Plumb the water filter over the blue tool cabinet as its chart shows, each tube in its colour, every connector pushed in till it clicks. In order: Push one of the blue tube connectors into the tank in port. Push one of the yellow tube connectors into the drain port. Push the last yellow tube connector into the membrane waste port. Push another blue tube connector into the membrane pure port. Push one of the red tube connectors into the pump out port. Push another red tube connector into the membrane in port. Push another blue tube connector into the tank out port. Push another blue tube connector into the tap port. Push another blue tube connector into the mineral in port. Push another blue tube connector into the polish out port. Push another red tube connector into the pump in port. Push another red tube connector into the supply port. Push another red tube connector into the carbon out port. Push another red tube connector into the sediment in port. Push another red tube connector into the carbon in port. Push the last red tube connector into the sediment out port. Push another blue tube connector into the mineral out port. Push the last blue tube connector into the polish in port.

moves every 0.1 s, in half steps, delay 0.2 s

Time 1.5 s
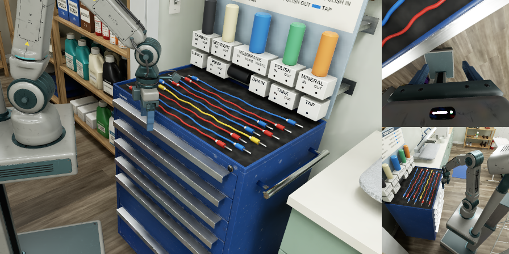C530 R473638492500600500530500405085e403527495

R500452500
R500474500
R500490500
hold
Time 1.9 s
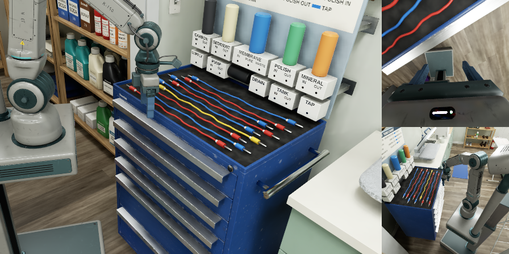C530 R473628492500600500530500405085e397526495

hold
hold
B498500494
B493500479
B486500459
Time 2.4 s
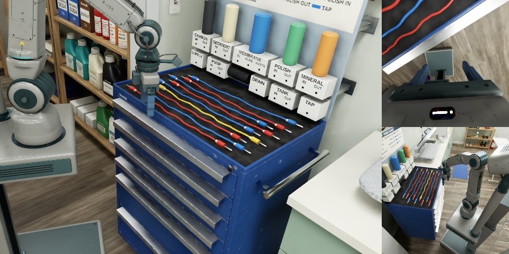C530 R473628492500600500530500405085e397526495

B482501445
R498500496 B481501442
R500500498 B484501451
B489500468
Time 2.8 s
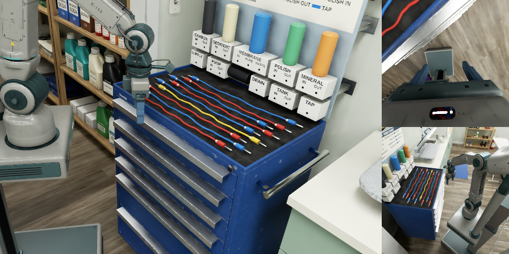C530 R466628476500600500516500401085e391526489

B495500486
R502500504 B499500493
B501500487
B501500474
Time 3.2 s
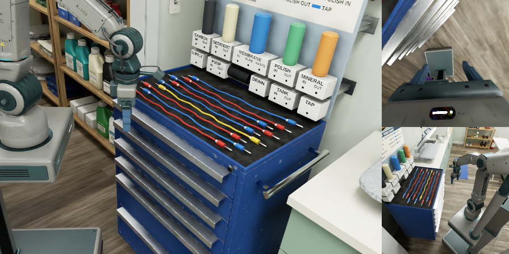C530 R462628469500600500510500400085e388526487

R500500498 B500500461
B500500451
R500500498 B500500443
R500500498 B500500437
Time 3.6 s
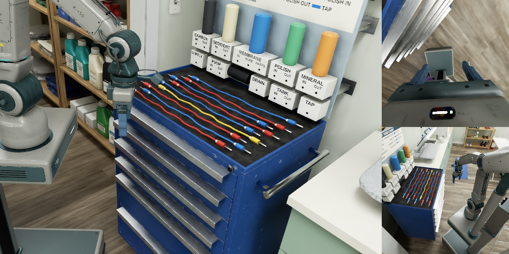C530 R460628459500600500500500400085e388526485

B500500431
B500500425
B500500420
B500500417
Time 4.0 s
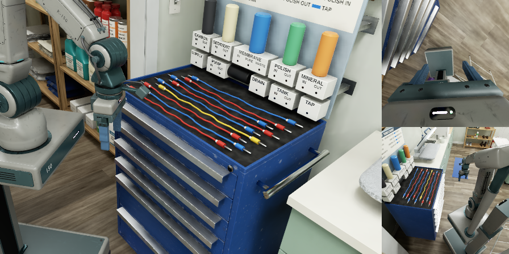C530 R451628438500600500478500403085e386526480

B500500415
B500500415
B500500417
B500500420
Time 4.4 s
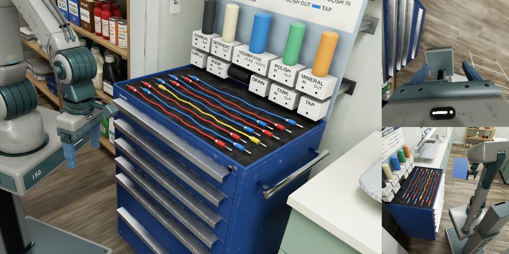C530 R438628420500600500458500409085e384526474

B500500425
B500500430
B500500437
B500500444
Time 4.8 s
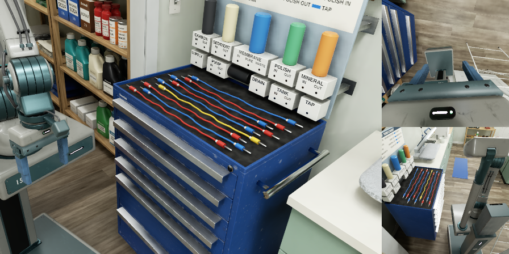C530 R421628405500600500439500421085e380526469

B500500453
B500500463
B500500474
B500500484
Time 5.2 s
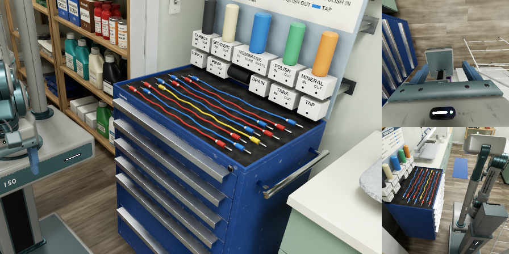C530 R408628397500600500428500431085e377526467

R502500502 B501500494
B508500501
B520500505
B534500508
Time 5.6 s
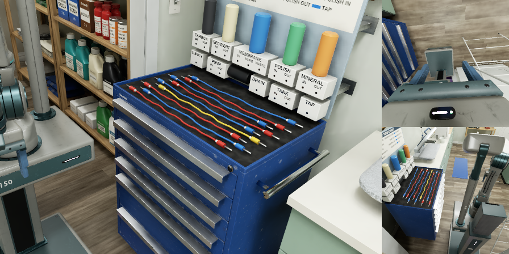C530 R406628395500600500426500433085e377526466

B546500511
B556501513
B562501515
B564501514
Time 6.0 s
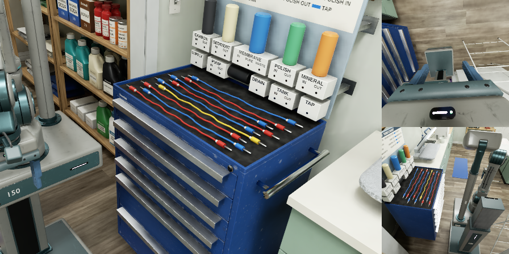C530 R421628384500600500428500431085e390526453

B563501513
B559501512
R500500500 B552501511
B542500508
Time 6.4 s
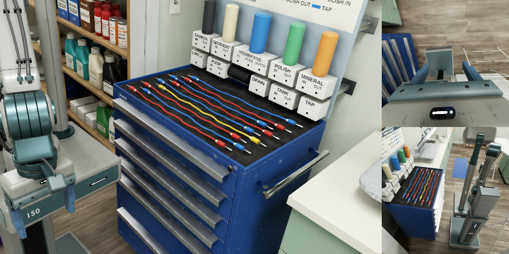C530 R444628367500600500431500428085e409526435

B529500506
B515500503
B504500505
B500500510
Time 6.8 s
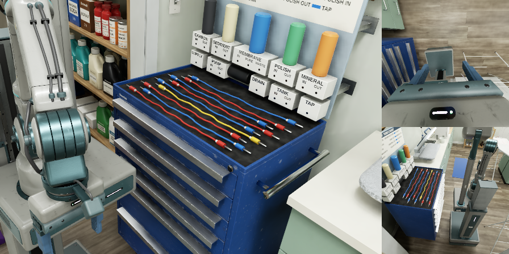C530 R456628359500600500432500426085e420526426

B499500522
R502500500 B500500535
B500500546
B500500554
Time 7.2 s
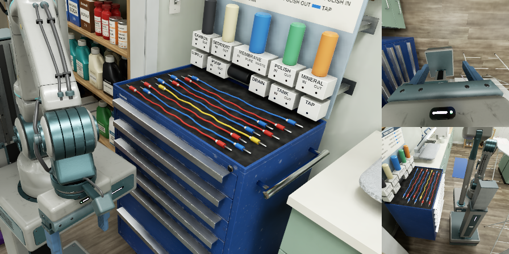C530 R461628363500600500438500422085e420526427

B500500562
B500500569
R502500502 B500500575
B500500579
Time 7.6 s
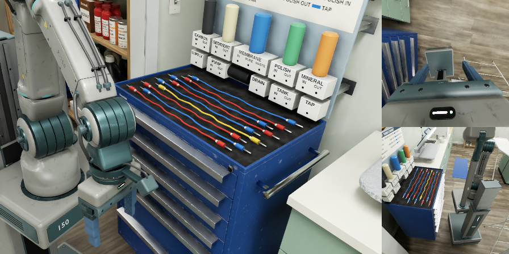C530 R474628373500600500451500413085e424526431

B500500583
B500500584
B500500583
B500500580
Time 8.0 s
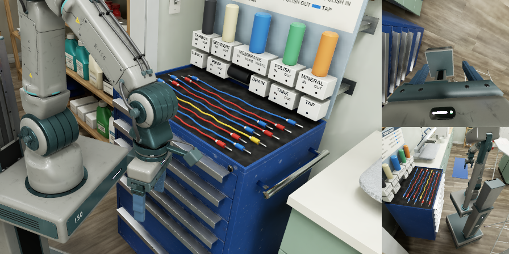C530 R489628392500600500472500404085e427526436

B500500577
B500500572
B500500565
B500500556
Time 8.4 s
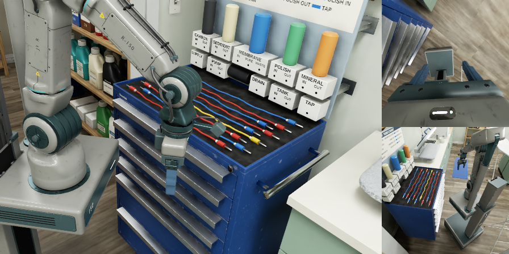C530 R499628413500600500494500400085e429526442

R500500498 B500500546
B500500536
R500500498 B500500525
B500500514
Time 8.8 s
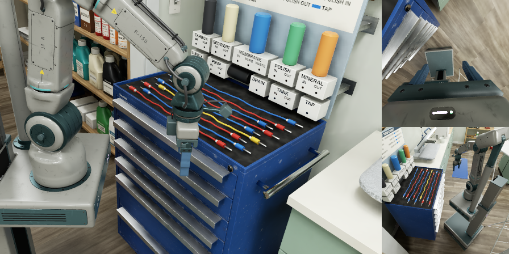C530 R503628428500600500510500400085e429526446

R500500498 B501500507
B503500512
B505500527
R500500502 B508500544
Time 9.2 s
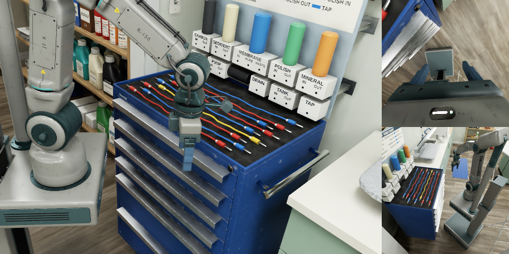C530 R504628430500600500512500401085e430526447

B511501557
R500500502 B513501566
B515501572
R500500502 B515501575
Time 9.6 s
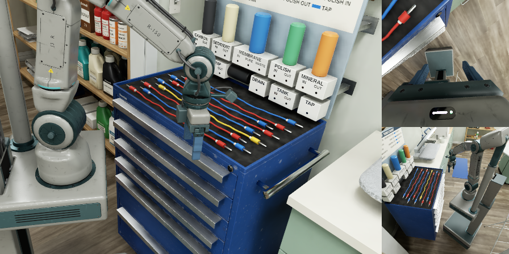C530 R511628450500600500530500404085e433526452

B515501575
B514501572
B513501564
B511501554
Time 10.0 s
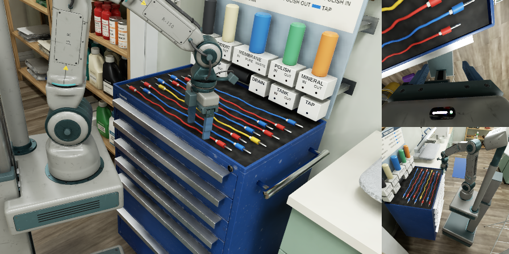C530 R513628471500600500547500412085e438526459

B508500541
R500500498 B505500526
B502500511
R500500496
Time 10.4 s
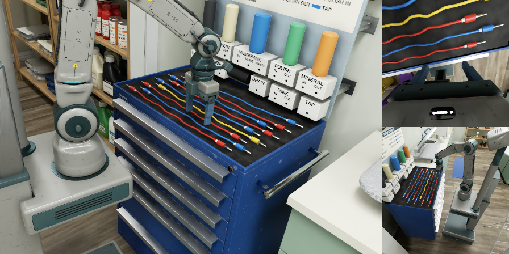C530 R513628486500600500558500419085e440526465

hold
hold
hold
R508500503502506498500
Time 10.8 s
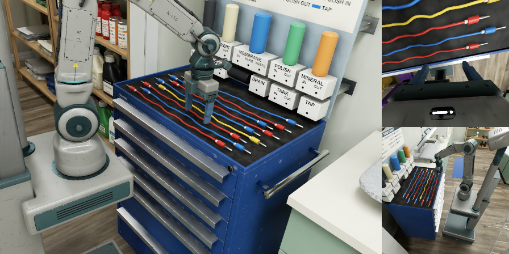C530 R513628486500600500558500419085e440526465

R516498505502512496493
R529498510504522494500
R539498515505530492493
R548498518505534490500
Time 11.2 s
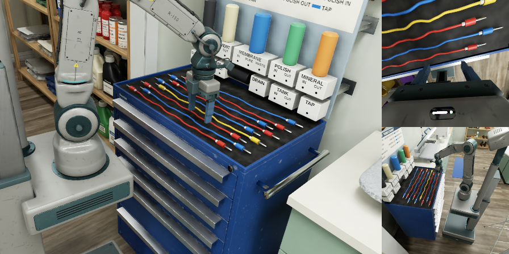C530 R517628487504600502548500412071e441526465

R550498520505536488493
R552496520505538486500
R552498520505538486493
R554498520503538486500
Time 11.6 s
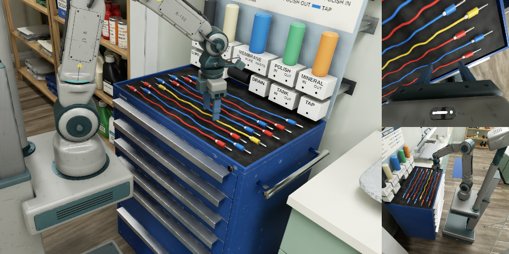C530 R528627491513599503523500403057e446527467

R554498522501538486493
R552496522501538486500
R552496520501538486493
R554496520499538486500
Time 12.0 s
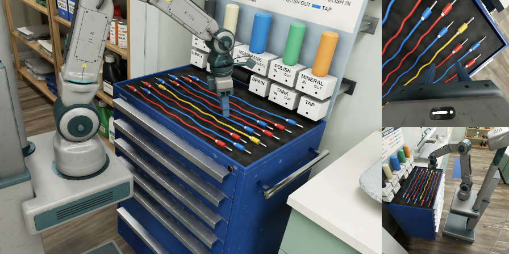C530 R538627495522598499499500400050e451528471

R556498520497538486493
R556498520497538486500
R554498518497538486493
R554498520495538486500
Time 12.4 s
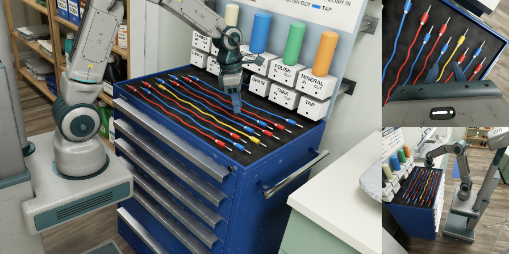C530 R551626500531595489468500405029e458531477

R556498520493538487500
R558498522493536487500
R556498520493536487500
R554496518493536488500
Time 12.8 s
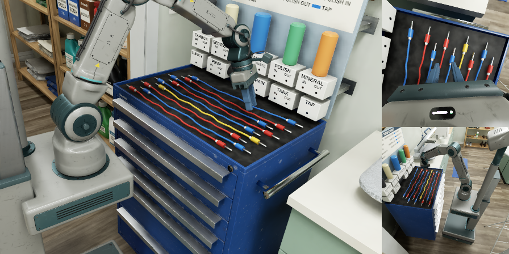C530 R561626504534591478447500415029e466537487

R549498516493534490500
R539498511493526492500
R525500508496516494500
R510498503498508496500
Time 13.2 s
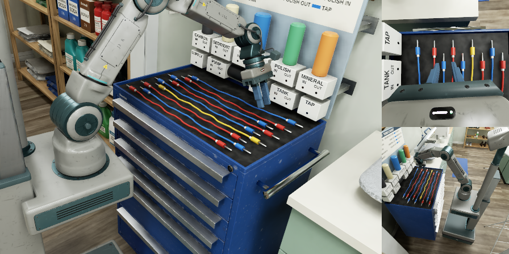C530 R571625507534588465428500430029e474545497

hold
R500500500
hold
R500504500
R498516500
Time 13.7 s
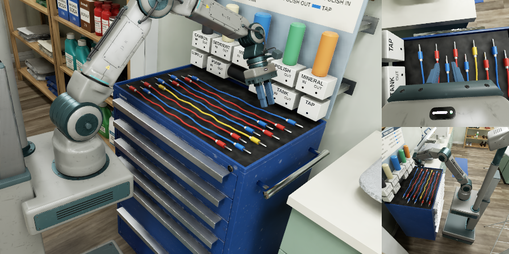C530 R573625507534587463426500433029e475546499

R496534500
R494554502
R492568503500498502500
R494564502
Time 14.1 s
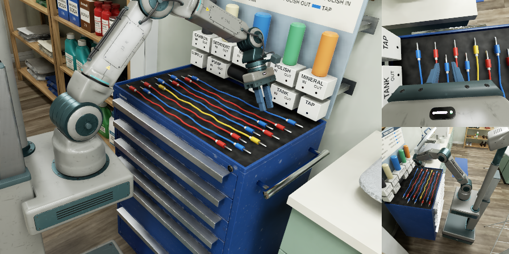C530 R572633508534587463426500433029e476548501

R498548500500500500500
R500532500
R498520500
R500508500
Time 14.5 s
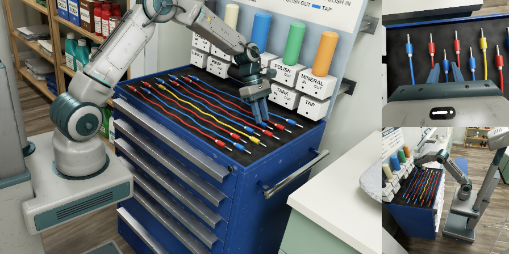C530 R571643508533587463426500433029e478551504

R500502498
R500500500500500500471
R500500500
hold
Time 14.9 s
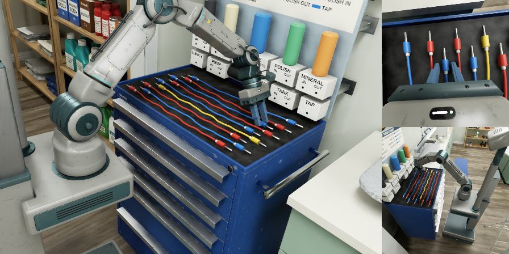C530 R571644508533587463426500433015e478551504

hold
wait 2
R500492500
R500482500500498500500
R498472502500492500500
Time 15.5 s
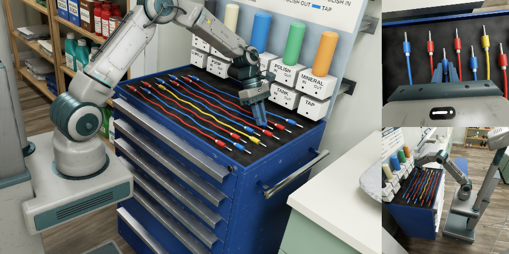C530 R571643508533587463426500433014e478551504

R498468502500484500500
R496470506500474500500
R497474508500466500500
R497476508500462500500
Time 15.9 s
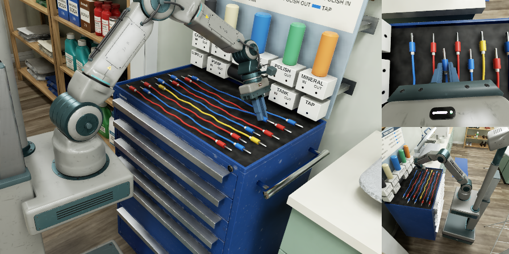C530 R571637509538587468437500423014e475547500

R497478510500462500500
R497480512500462500500
R497484512500460500500
R497490514500460500500
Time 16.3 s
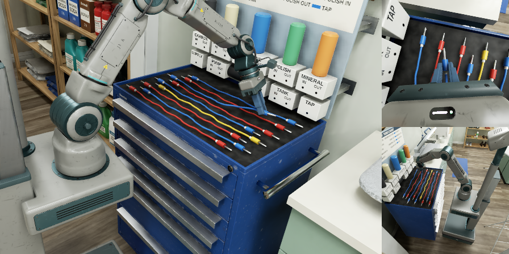C530 R570632511546587480461500408014e471542494

R497496516500460502500
R498498520500460502500
R498498520502462500500
R498500520502462500500
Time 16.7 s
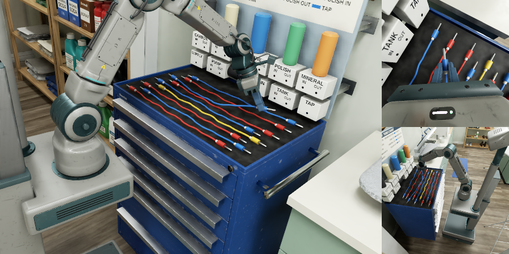C530 R570631514549587492485499401014e470539488

R498500520500460500500
R500500520500460500500
R500500520500460500500
R500500520500460500500
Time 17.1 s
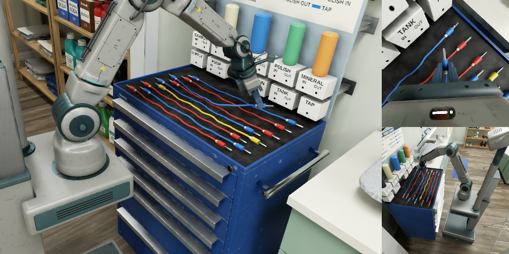C530 R569631519549587508517499401014e471537482

R500500520500460500500
R502502520502460502500
R502504520502460502500
R504506520500462500500
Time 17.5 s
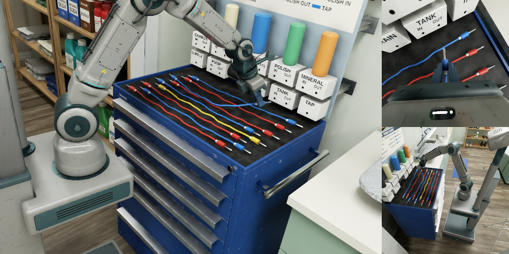C530 R569631523545587520541499409014e475538475

R504508520500462500500
R508510521500468500500
R516510521502478500500e536522479
R516506521500488500500e529520490
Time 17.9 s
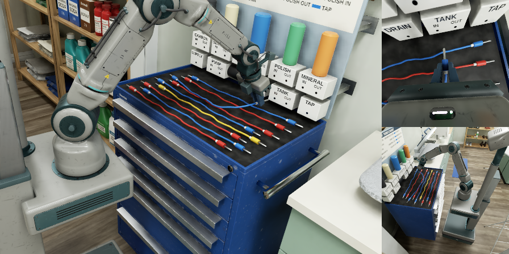C530 R571633528538587532565500424014e481541468

R513504515500494500500e520514500
R507502508e508506503
hold
R500500500
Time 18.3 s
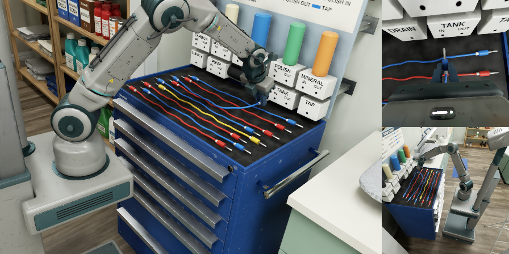C530 R573634530536587534568500427014e486544467

hold
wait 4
R509502509
R517504519
R524506526
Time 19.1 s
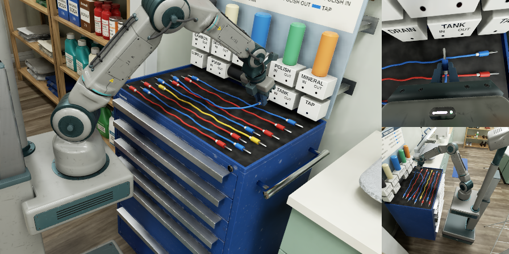C530 R574634531536587534568500427014e486545468

R524506526
R524506524
R522510520
R519506517
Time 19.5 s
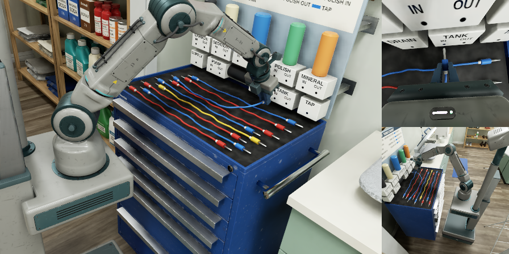C530 R579636537536587534568500427014e491549471

R515502513
R511502511
hold
R500500504
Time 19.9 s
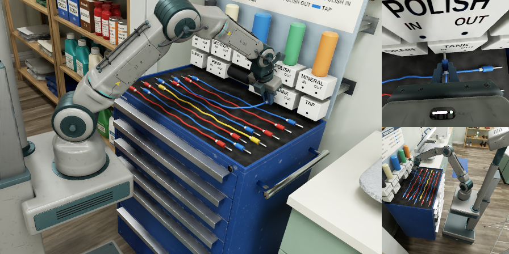C530 R582637539536587533568500427014e493551473

hold
R502500506
R509498511
R516498519
R522498522
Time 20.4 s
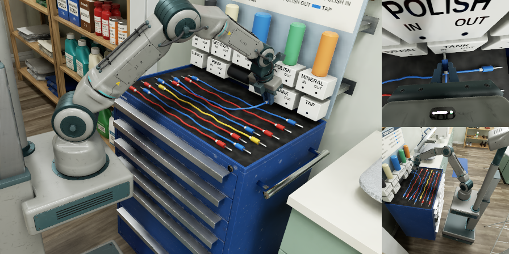C530 R582637539536587533568500427014e494552474

R520498523
R524498524
R520498523
R515498517
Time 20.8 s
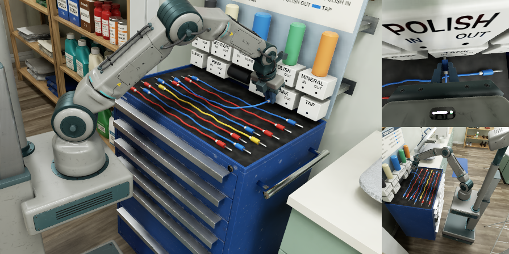C530 R585636542535588532568500427014e496555477

hold
R509500511
R505500508
R502500506
